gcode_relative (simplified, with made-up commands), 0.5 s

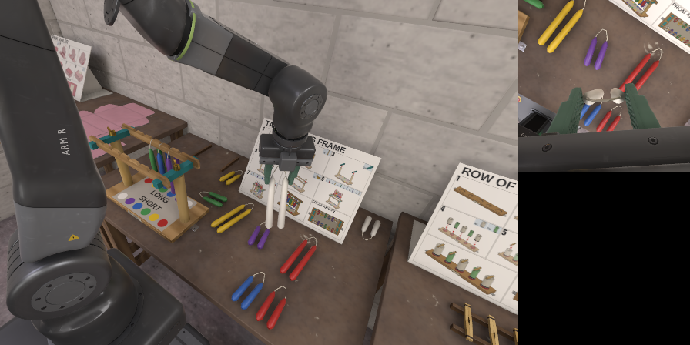R 456 -168 287, 16 12 -98, 59 -81 0, 47. Base. Camera 35 -351 649, 69 39 -61, 54 -83 8

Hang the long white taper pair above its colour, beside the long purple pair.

G91 G1 X-6.3 Y114.8 Z73.6 A0.8 B-1.9 C18.5 S44.6
